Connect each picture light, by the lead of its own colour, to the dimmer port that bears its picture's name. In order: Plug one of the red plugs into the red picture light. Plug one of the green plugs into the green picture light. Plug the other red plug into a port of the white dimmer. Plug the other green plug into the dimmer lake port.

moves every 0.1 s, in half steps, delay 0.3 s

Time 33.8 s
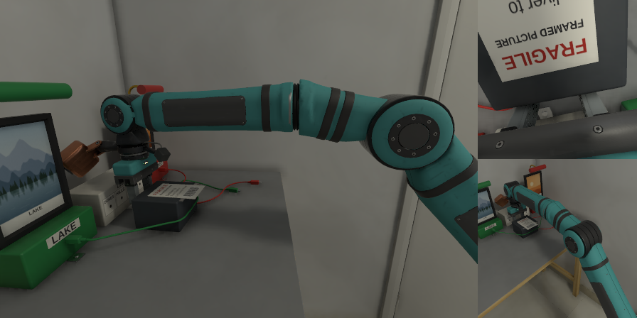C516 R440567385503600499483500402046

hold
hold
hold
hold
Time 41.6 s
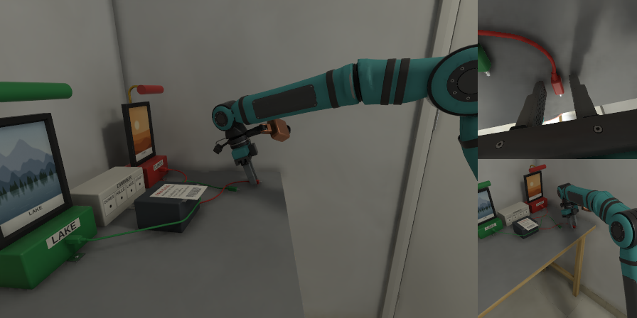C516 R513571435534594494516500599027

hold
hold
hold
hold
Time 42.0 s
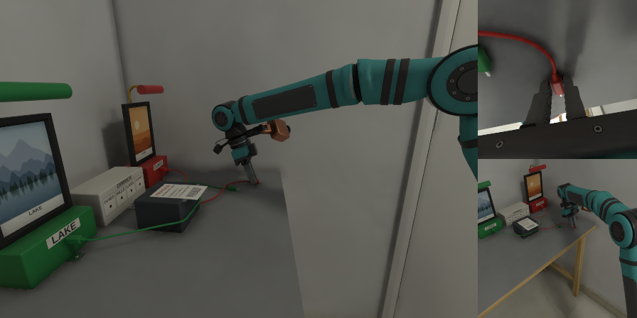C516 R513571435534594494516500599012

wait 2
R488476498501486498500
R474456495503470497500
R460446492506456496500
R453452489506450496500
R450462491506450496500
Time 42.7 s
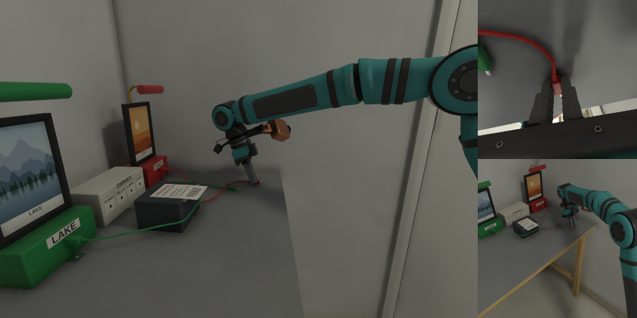C516 R512570435534594496513499599012

R448472492507450498500
R446478489507450498500
R445480489507450498500
R443482488507450498500
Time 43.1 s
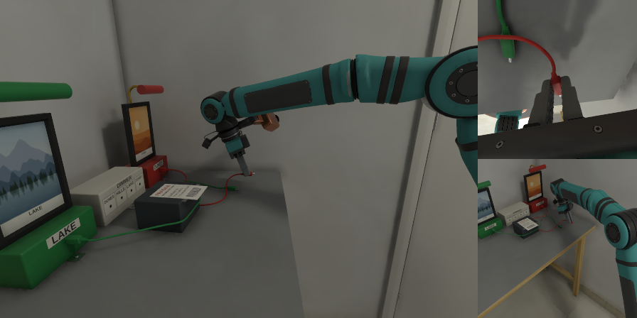C516 R505563434536593508487497599012

R439482491508450501500
R439482491508450501500
R439480491508450501500
R439478491508450501500
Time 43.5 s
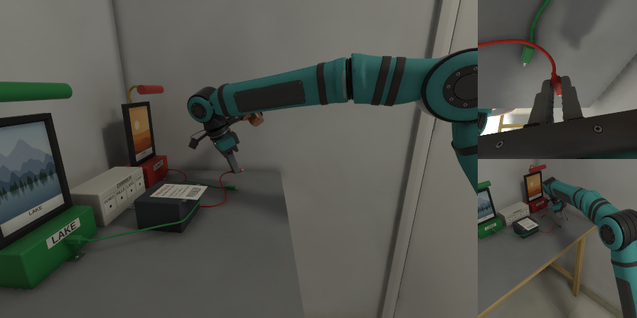C516 R497560432534592519463494593012

R439478491508450503500
R439478491508450503500
R440476489508450503500
R441476487507450505500
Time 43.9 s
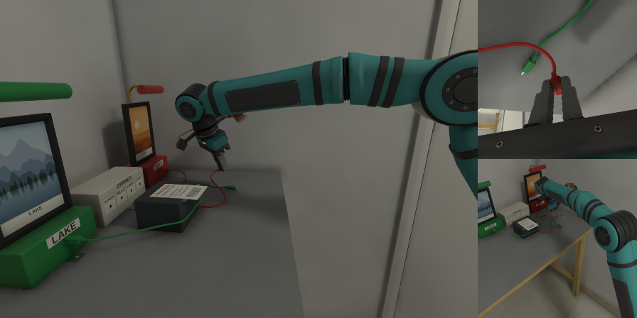C516 R486557431526591533436490576012

R443476486507450505500
R444478484507448505500
R445480480507448505500
R446482478507450505500
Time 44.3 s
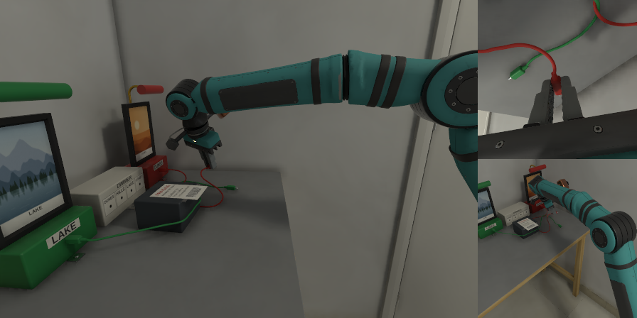C516 R477554430516590541420488559012

R449484475506450506500
R451484472506450506500
R453484466504450508500
R454484462504450508500
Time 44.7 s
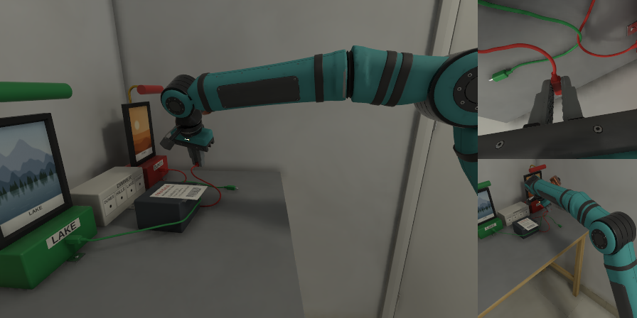C516 R468551427502588547407484533012

R457484459502450507500
R461486454502450507500
R464486451500450506500
R467486445500448506500
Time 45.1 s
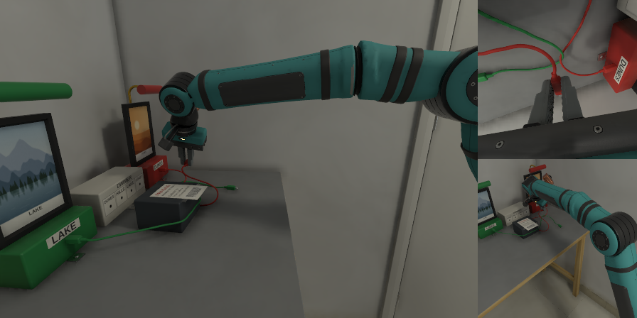C516 R460549422486587548402481506012

R468486442499448504500
R471486439497448503500
R472488437495450502500
R474490437495450502500
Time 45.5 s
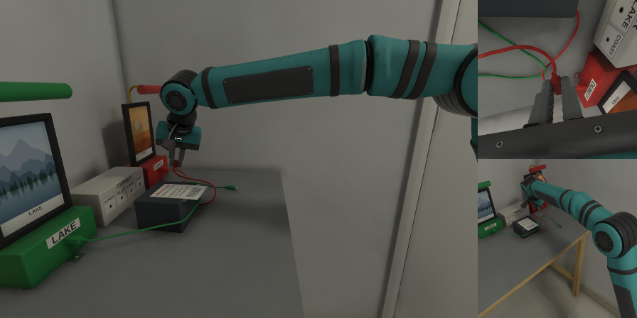C516 R453548413469586541406478475012

R474492437495450502500
R475494440494450500500
R474496442494450500500
R473496446494450498500
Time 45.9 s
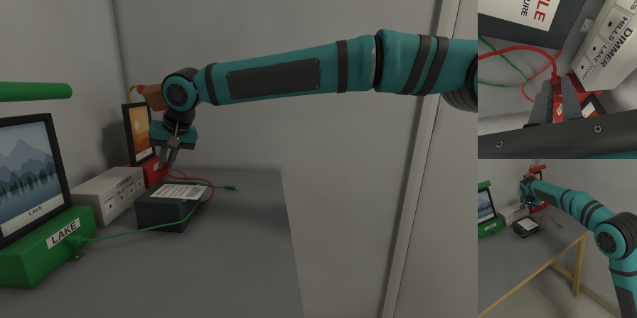C516 R448546404460586531415477453012

R470498447494450498500
R469502451493448495500
R470506453493448495500
R469508455493450495500
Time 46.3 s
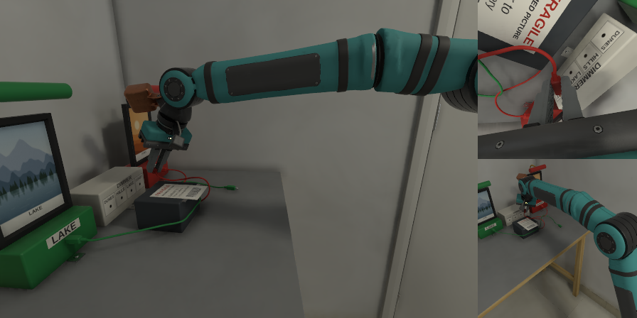C516 R443546394453587515433476430012

R473508456493450495500
R473512456496450494500
R474514459496450494500
R475516457496450494500
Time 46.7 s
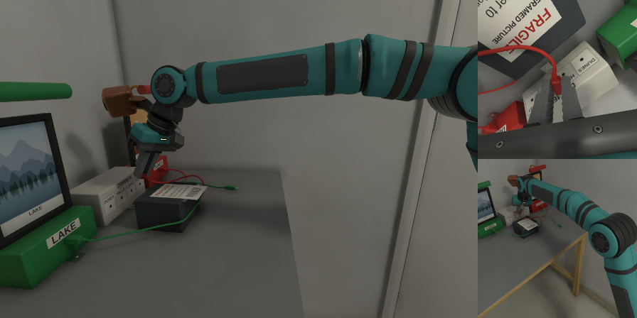C516 R438547387454589501452475416012

R479516458496452494500
R488512468498464495500
hold
hold
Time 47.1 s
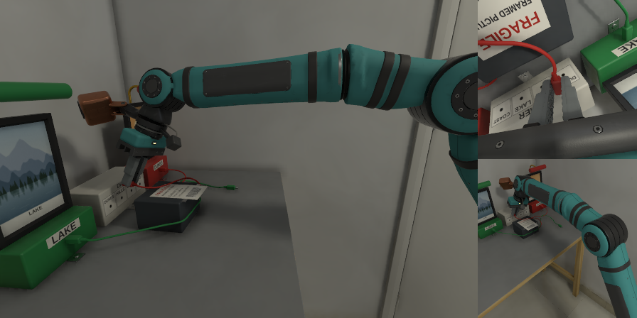C516 R433550379459590485479475406012

R503496499
hold
hold
hold
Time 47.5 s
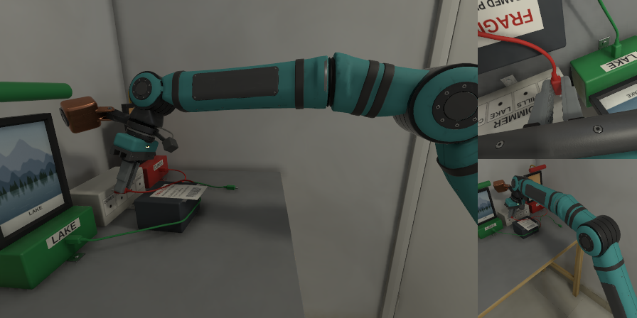C516 R432551376463591480490474404012

hold
R503496503
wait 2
R504520501
R504542501
R503560503
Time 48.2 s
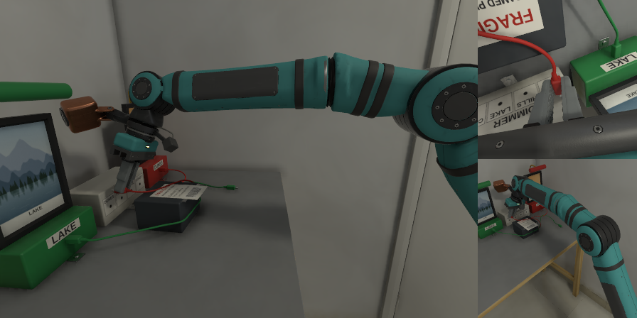C516 R432551376463591480490474404012

R503558503
R501542503
hold
R502508501
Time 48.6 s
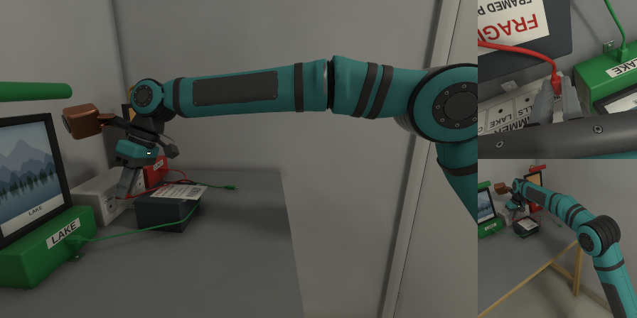C516 R432558377463591479490474404012

hold
hold
hold
R494500506
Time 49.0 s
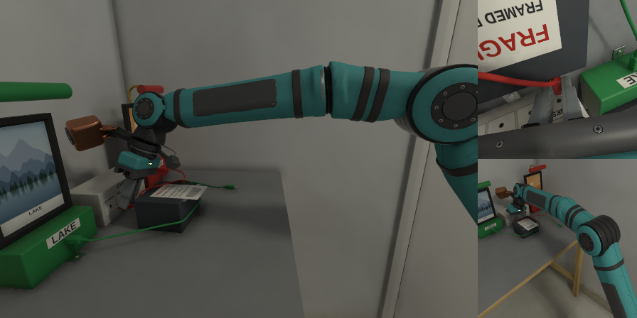C516 R432562377464591479490474404012

R485502512499502502500
R485504512
hold
hold
hold
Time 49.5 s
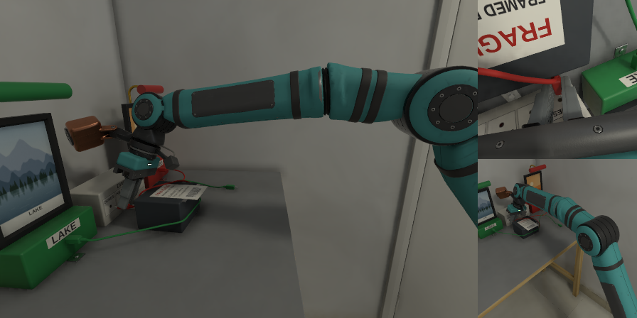C516 R430563378463591479489474404012

R497498503
R492498504
R486498503
R484500503
R480498501
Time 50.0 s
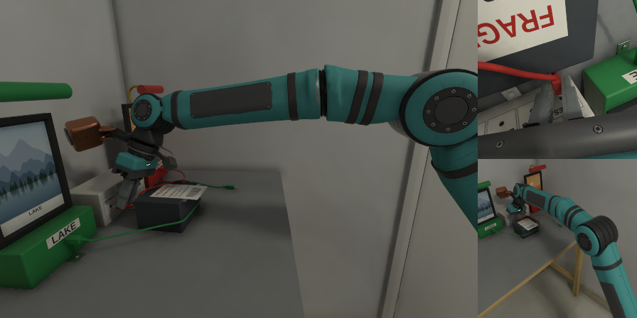C516 R430563378463591480489474404012

R480498503
R475498504
R473498505
R477498505
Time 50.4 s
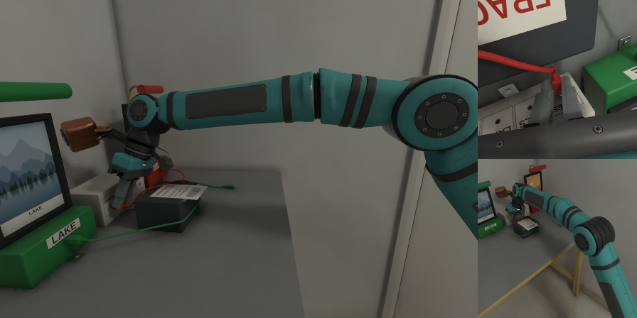C516 R427563379463591479489474404012

hold
hold
R484498503
hold
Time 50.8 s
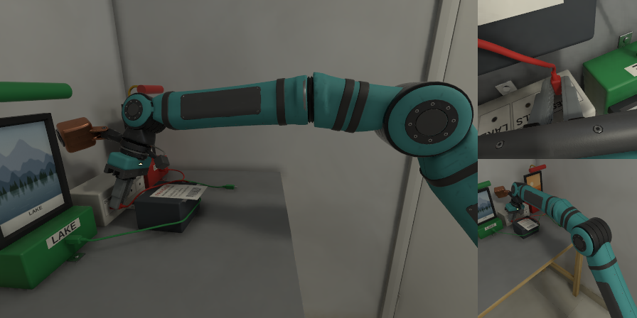C516 R426563379465591479489474404013

hold
R495498502
R502498501
R504498501
hold
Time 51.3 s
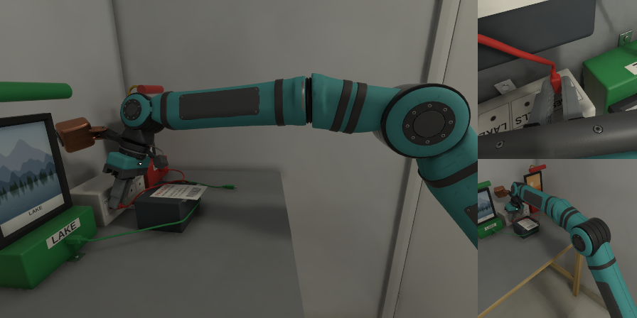C516 R425563379465591479489474404012

hold
hold
R504498501502500501518
hold
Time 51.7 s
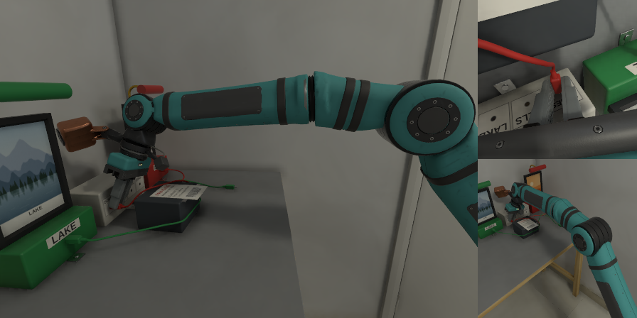C516 R425563379463591479489474404012

hold
hold
R504490499
R511472500
R517448500499502502500
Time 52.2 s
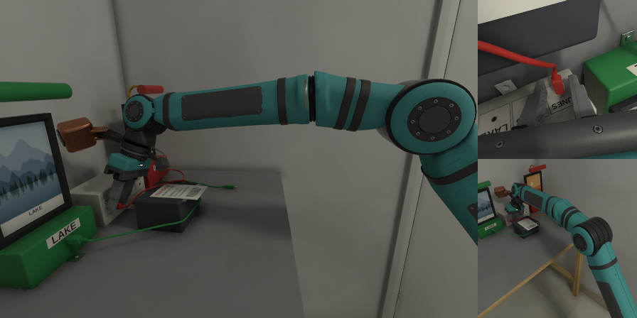C516 R425563379463591480489474404030

R517428506501516503500
R512420513501532503500
R510426520504544501500
R510438525506550502503
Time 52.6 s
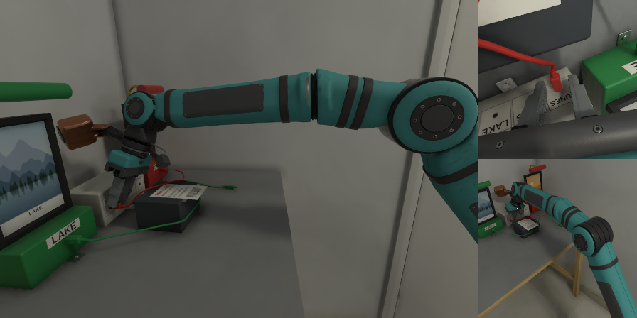C516 R427559379463591480489474404030

R516450527506552502500
R520458528506552502500
R523462530506552502500
R525468532506552502500
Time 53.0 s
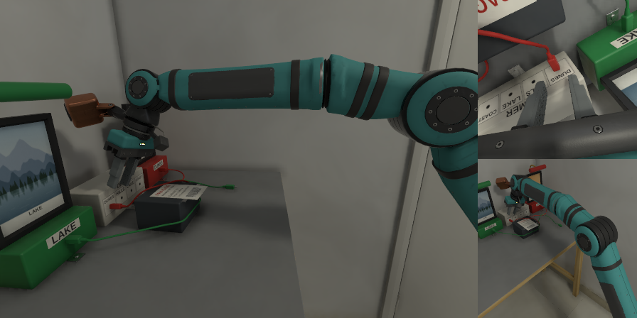C516 R428548382459591491467476409033

R528474534506552500500
R532478535506552500500
R535482534507554498500
R535486534505554498500
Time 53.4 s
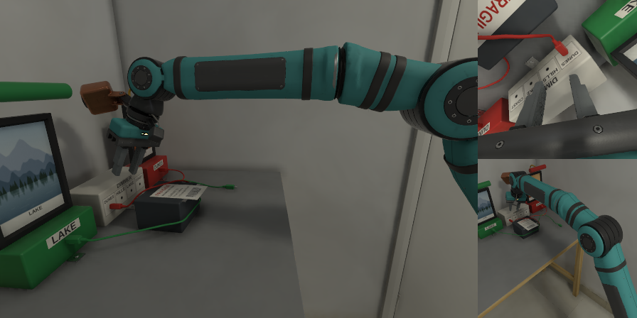C516 R431543387457590506443478421033

R537488534505552498500
R540490536505552498500
R542492536505552498500
R545496535503552497503
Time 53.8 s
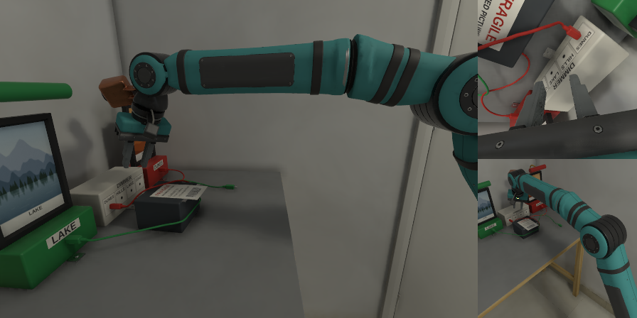C516 R436541391461590519424480438033

R547500536503552497500
R548504537501552496500
R551506535502552494500
R551510535500552494500
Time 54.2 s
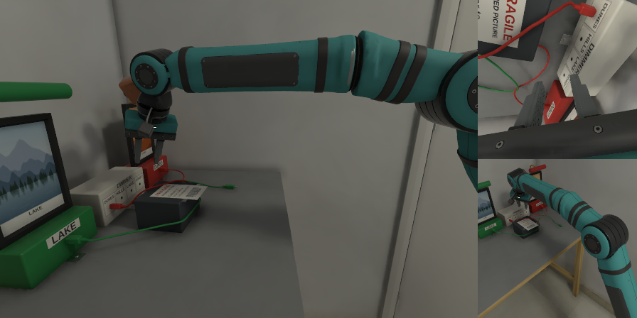C516 R442540398470590532408482465036

R552512533500552494500
R554514534499554496500
R554514534499554496500
R554516534499552496500
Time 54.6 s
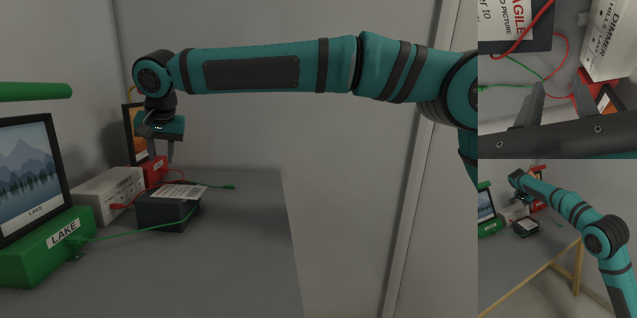C516 R449541402481590538402484489036

R554516532498552495500
R553518530498552495500
R552518527498552495500
R550520526498552495500
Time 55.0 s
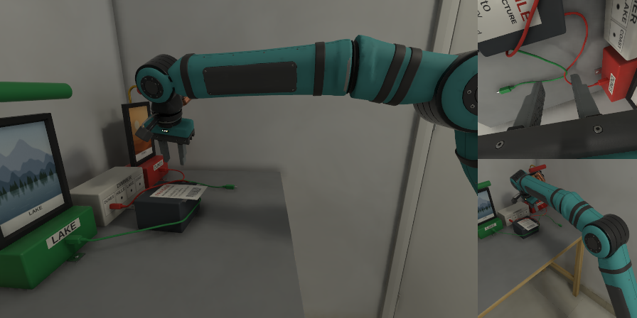C516 R457544408495591541403486519036

R550520526495552496500
R548520526495552496503
R547520523495552496500
R544520520495552496500
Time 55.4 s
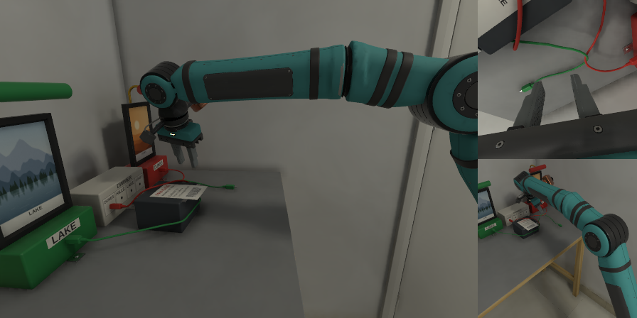C516 R465547412509591540412489546036

R544520520494552498500
R542518519494552498500
R540518519496552499500
R539518516496552499500
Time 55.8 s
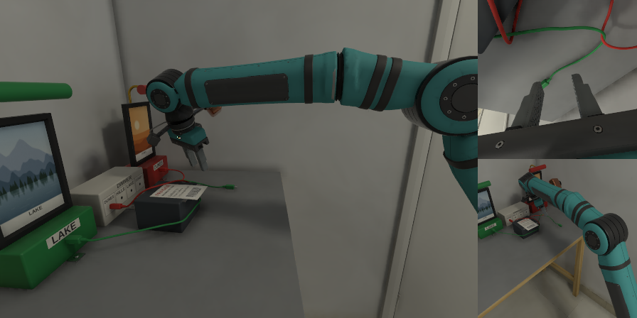C516 R473551416522592532431492572039

R539518516496552499500
R539518516494552500500
R537520515494552500500
R536520517494552500503
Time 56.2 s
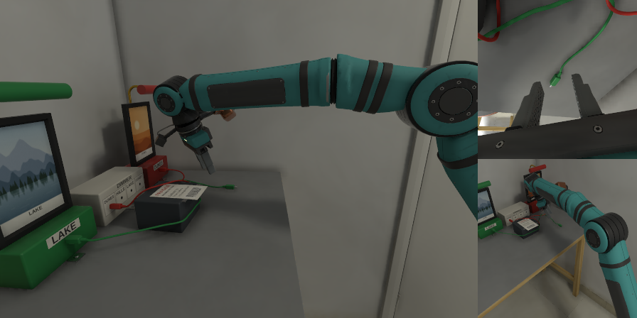C516 R479555419530593522455494589039

R537520515494552500500
R537520515495552502500
R539520516495552502500
R537518515495550502500
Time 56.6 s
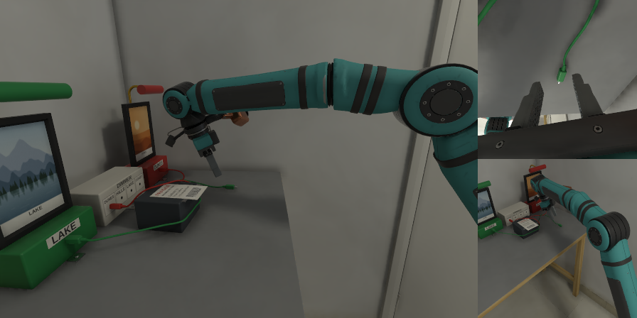C516 R485558422535593509482497598042

R528512512497536501500
hold
R506500500500508500500
R503498499
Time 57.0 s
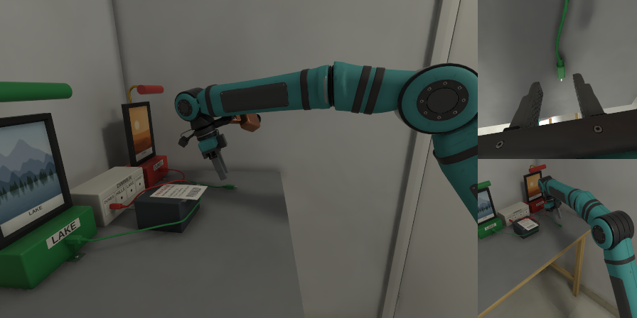C516 R490562424534594497511499599042

hold
hold
R502518501500502500492
R504536501500504500490
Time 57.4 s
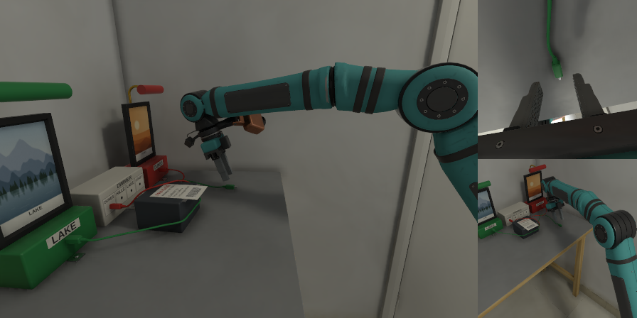C516 R492563425534594495516499599042

R506548502
R508544501
R506528500
R504516499
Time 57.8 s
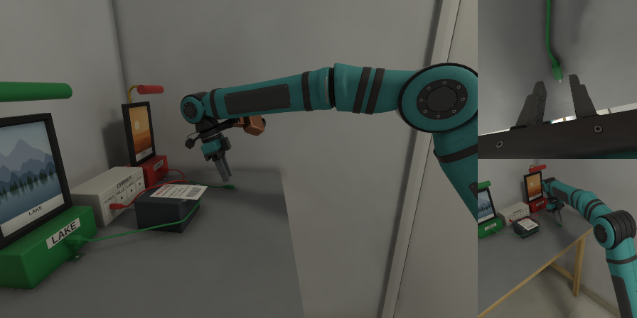C516 R492565425534594494517499598032

hold
hold
hold
R503496499500500500496
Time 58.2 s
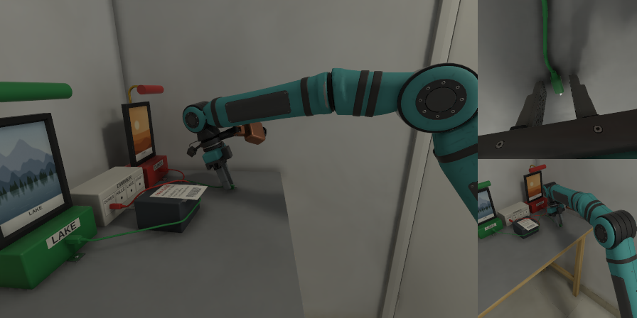C516 R492571425534594494518500598032

hold
hold
hold
R500498500500500500472
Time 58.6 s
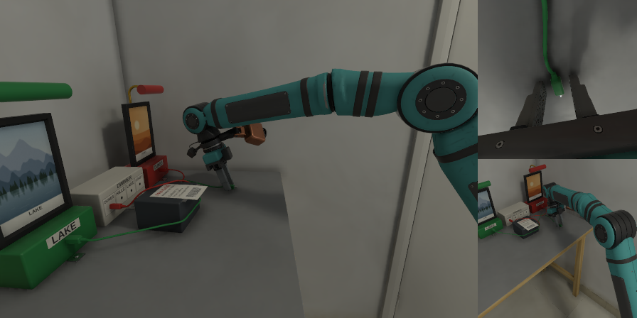C516 R492571425534594494518500598028

hold
hold
R503498499
hold
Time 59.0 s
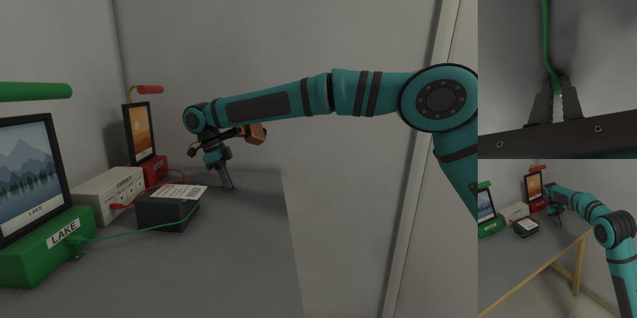C516 R492571425534594494518500598012

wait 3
R501498498
hold
hold
R492482497500484500500
R485466499500468500500
R477456500500454500500
R472462501500448500500
R468470499502448501500
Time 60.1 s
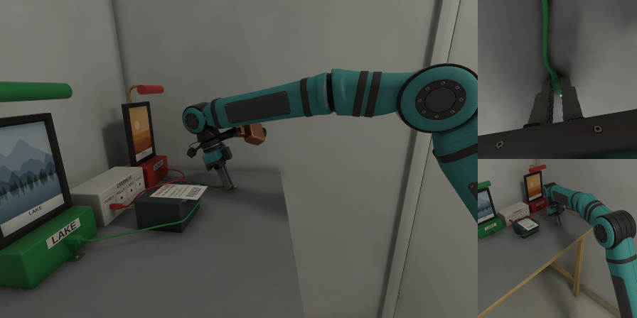C516 R492571425534594494517500599012

R467480499502448501500
R467482499501448503500
R467486499499448502500
R467486499500446500500
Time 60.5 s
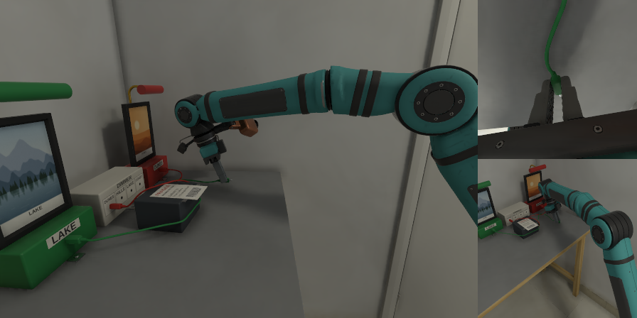C516 R488565425535594503491500600012

R467484499502446501500
R466482500502448501500
R467480499502448501500
R465480498502448501500
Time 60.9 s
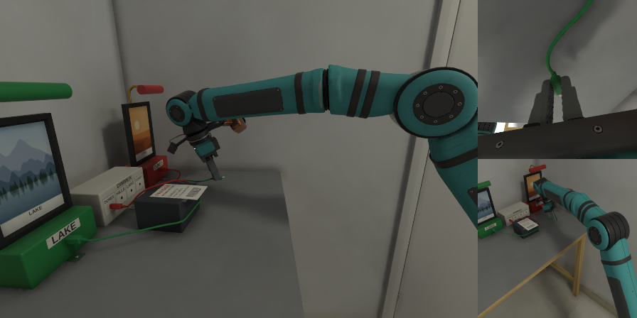C516 R482563425532594513462500593012

R465480498502448501500
R465480498501448503500
R465482498499448502500
R464484493499448502500
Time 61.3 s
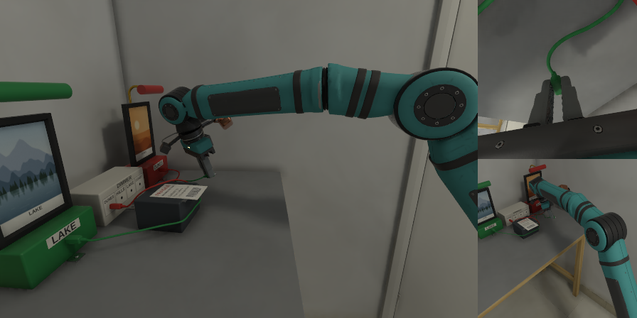C516 R476561425527594522437500578012

R465488492499448502500
R465490490499446502500
R465494490499446502500
R464496487499446502500
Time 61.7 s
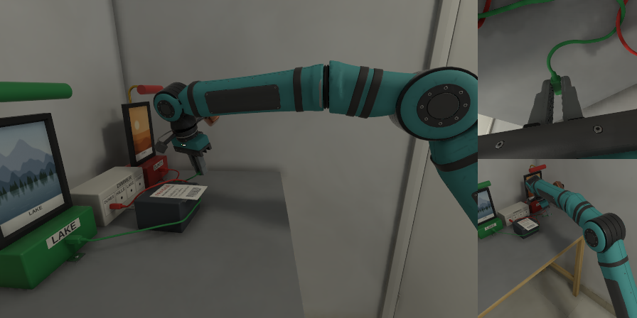C516 R470558425518594530415500553012

R465500485499448502500
R465502485499448502500
R466502483501448503500
R464504483501448503500
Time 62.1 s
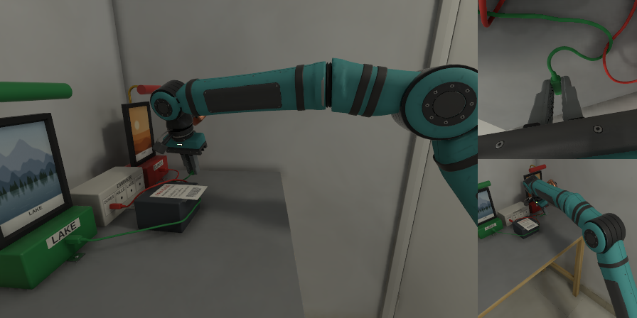C516 R465557423510594533404500530012

R464504481501448503500
R464504481501448503500
R464502481501448503500
R463500480503448503500
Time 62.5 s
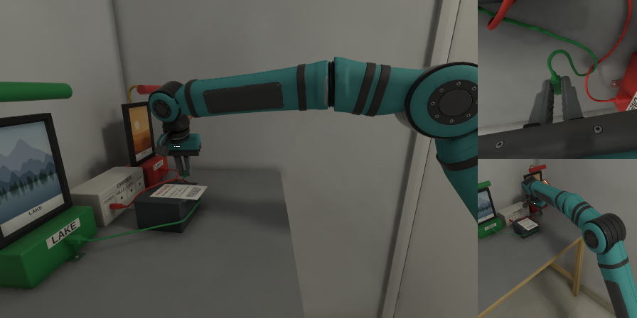C516 R459558421500594534400499501012

R463498478503448503500
R463498478504448506500
R465496479502448505500
R468496478502448505500
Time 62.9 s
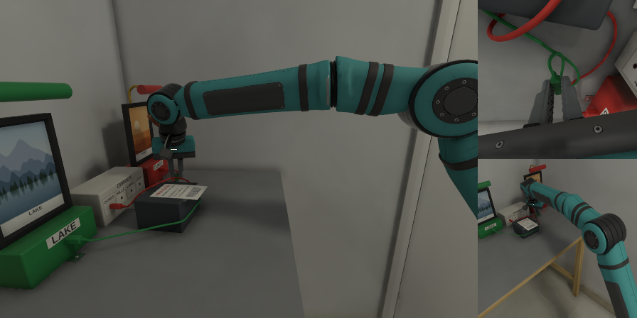C516 R452559417488593533405499469012

R468496476503448503500
R471496475503448503500
R472496473501446503500
R474496472501446503500
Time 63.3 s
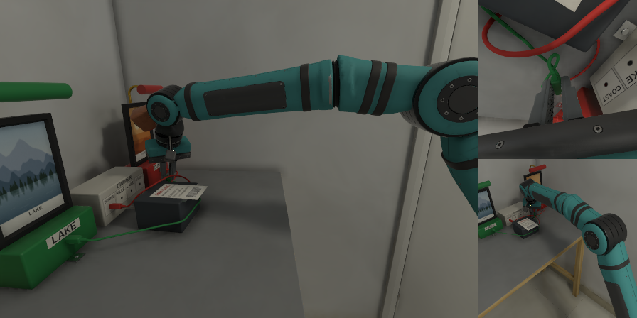C516 R446559414477593530418498443012

R477498470500448500500
R477500470500448500500
R479502469501448498500
R479506469499448496500
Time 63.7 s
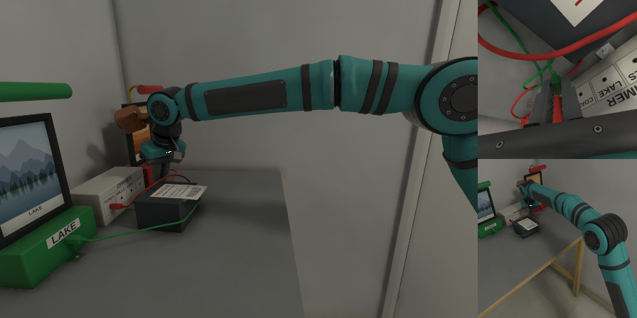C516 R441559409468592523438498421012

R482508468499448496500
R482516468498448493500
R483520470498450493500
R488516479498464495500
